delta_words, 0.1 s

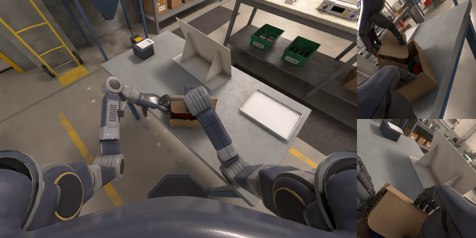R 44 499 375, 0 99 13, 2 -13 99, 62, tips 15 7 125, 21 84 125, 4 85 125, -12 83 122, -27 82 109. L -111 572 357, 17 98 2, -98 17 -4, 96, tips 15 12 123, 21 -104 125, 4 -106 124, -12 -106 121, -28 -105 102. Base. Head 0 60. Camera 1454, 0 87 50, 100 0 0

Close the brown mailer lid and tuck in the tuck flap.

R down 12 away 4 tipaway 1 close 15t500506500i500498500m500499500r500499500l500500500 L left 1 down 7 near 1 tipnear 1 tipleft 2 close 8i500498499m500510503r500500500l500500500 B500500500
